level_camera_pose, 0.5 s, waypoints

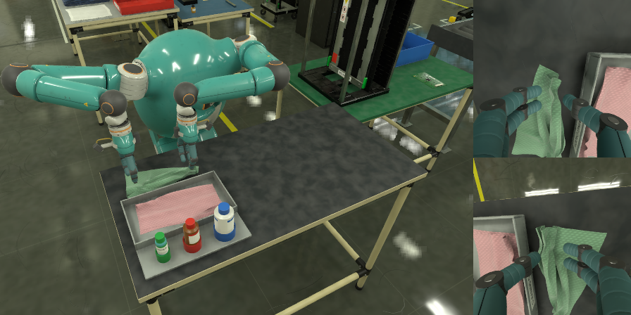R -311 729 759, 7 99 -15, -44 16 89, 31, tips 0 -25 145, 12 23 146, -12 23 146. L -148 743 838, -4 99 -11, 44 -8 -90, 29, tips 0 24 145, 12 -22 146, -12 -22 146. Base. Camera 798, 1 66 76, 100 -1 0
R422682440507599485456516589031t500500500i500500500m500500500 L463686459496599489544492410029t500500500i500500500m500500500 B500500500

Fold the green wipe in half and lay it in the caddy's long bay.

R418680450501600496456504590031 L462680463499600498543499410029t500501500i500499500
